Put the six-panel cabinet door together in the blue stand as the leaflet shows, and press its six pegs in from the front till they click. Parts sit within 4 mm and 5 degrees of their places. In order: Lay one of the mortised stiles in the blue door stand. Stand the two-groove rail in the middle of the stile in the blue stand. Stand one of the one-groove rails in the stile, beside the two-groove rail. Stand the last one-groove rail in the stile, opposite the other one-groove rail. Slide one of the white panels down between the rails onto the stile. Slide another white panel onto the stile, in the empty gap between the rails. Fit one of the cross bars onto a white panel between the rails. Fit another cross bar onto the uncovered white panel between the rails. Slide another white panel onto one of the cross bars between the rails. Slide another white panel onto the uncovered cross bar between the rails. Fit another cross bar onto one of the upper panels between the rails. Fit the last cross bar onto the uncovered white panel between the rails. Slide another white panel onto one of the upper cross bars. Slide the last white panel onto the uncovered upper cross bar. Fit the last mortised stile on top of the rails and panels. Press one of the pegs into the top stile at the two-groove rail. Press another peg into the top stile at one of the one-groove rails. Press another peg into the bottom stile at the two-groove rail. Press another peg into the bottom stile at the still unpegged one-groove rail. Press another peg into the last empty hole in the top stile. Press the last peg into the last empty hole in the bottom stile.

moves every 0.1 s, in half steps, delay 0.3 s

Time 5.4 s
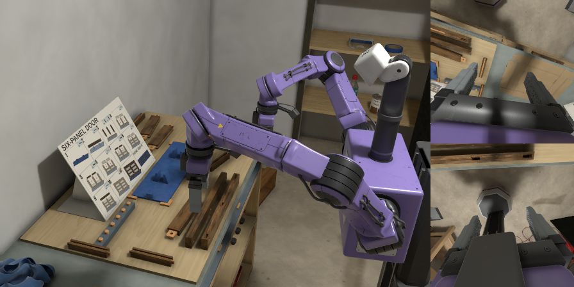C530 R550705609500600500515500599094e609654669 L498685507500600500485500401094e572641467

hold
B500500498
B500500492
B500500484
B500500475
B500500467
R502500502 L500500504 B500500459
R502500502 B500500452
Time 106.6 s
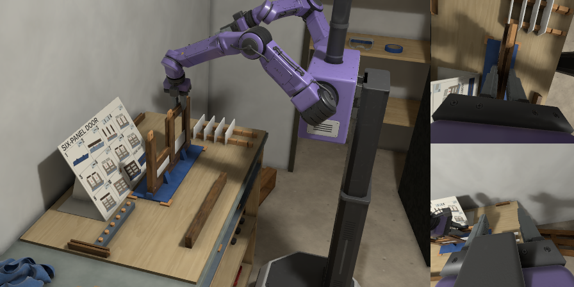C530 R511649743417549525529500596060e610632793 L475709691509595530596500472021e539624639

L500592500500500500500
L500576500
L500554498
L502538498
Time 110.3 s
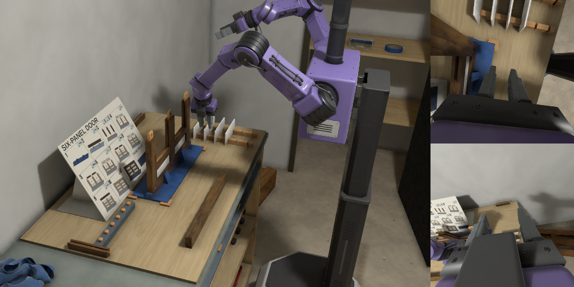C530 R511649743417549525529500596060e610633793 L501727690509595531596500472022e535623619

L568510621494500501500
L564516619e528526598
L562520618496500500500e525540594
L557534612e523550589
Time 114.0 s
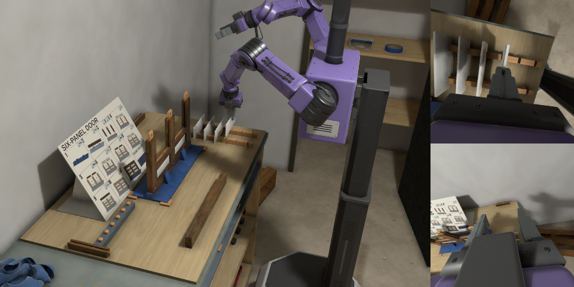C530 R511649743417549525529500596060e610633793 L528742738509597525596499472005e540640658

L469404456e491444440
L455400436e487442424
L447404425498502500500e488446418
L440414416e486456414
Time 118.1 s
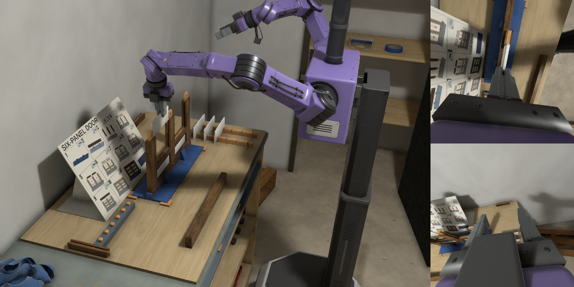C530 R511649743417549525529500596060e610633793 L461695646507597525596500471005e531632594

L500594498
L500586500
L500570500
L502550500
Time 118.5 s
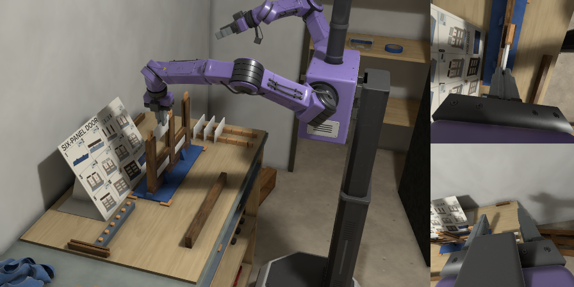C530 R511649743417549525529500596060e610633793 L461706646507597525596500471005e529635593

L502538500
L500528500
L500526500
L500516500
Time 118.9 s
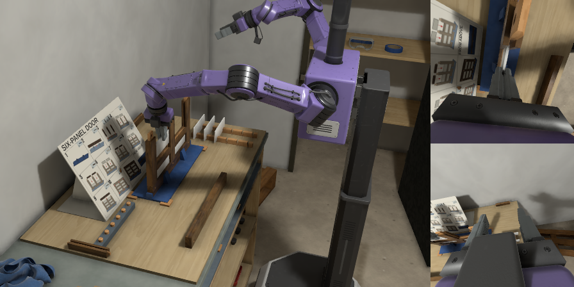C530 R511649743417549525529500596060e610633793 L461720646507597525596500471005e527640594

hold
hold
L500502500500500500511
hold
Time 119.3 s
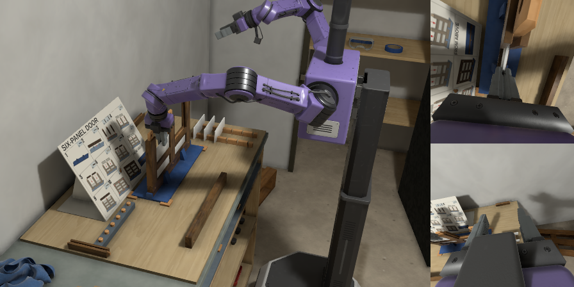C530 R511649743417549525529500596060e610633793 L461724646507597525596500471005e526642594

hold
hold
hold
L502498500
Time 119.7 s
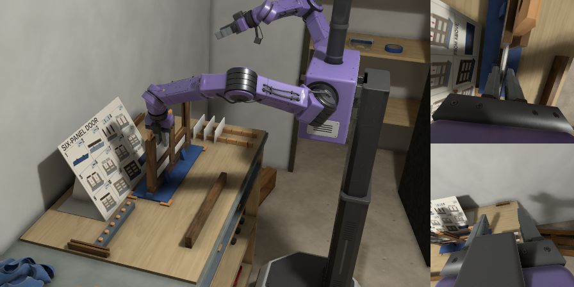C530 R511649743417549525529500596060e610633793 L461725646507597525596500471016e526642594

L502494500
L500476500e503494494
L502454498e507486491
L517442496e519472480
L538446488e528464467
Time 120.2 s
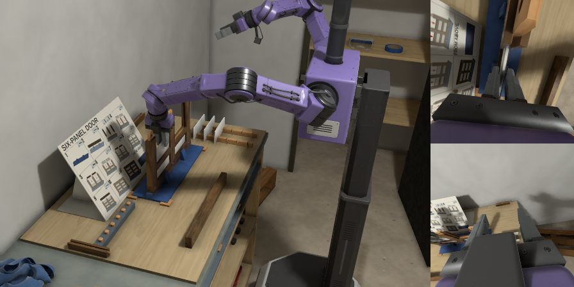C530 R511649743417549525529500596060e610633793 L461724646507597525596500471016e526642594

L567464478e541462447
L592482473e553464432
L614498476498500500500e561466427
L626502487494498501506e562466437
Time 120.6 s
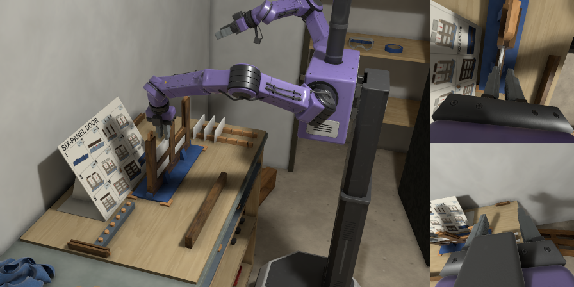C530 R511649743417550525529500596060e610633793 L464716645507597525596501471016e529637591

L624506521490498503500
L614508558487496505500
L592512592487498506500e504446565
L573516612489498507500e491452592
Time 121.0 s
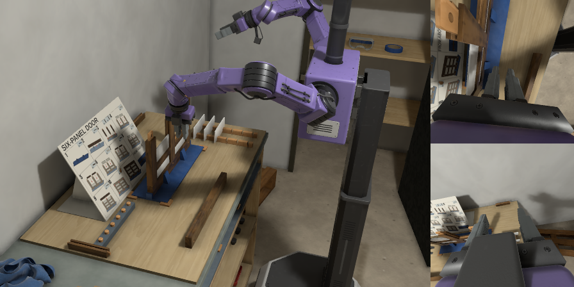C530 R511649743417549525529500596060e610633793 L483714641506597524596501472020e540631578

L557520624491500507500e481464610
L549522627e477474620
L545522630498500504500
L540524632502500502500e496486636
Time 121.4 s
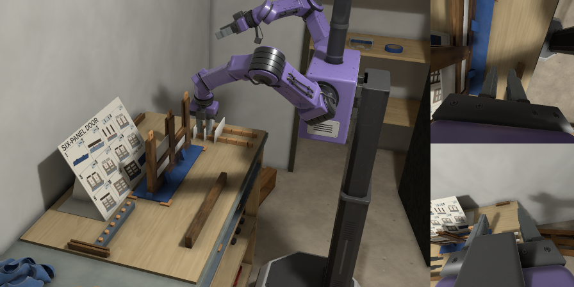C530 R511649743417549525529500596060e610632793 L500716655501599516596503473022e543621586

L540526636e507492642
L538528636506502499500e506506630
L538526638506504499500e507516622
L536530635508504497500e505530611
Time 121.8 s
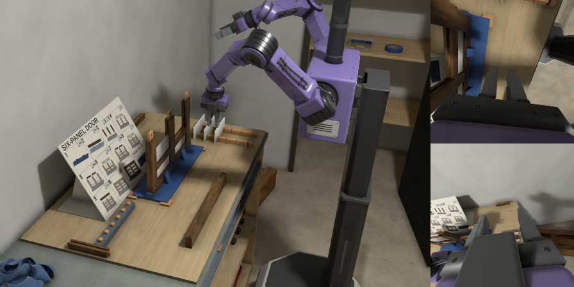C530 R511649743417549525529500596060e610632793 L508720678499599513596505473022e540617610

L534530637509502495500
L530532637511502493500
L526534638511502491500
L518540635511502491500e488586581
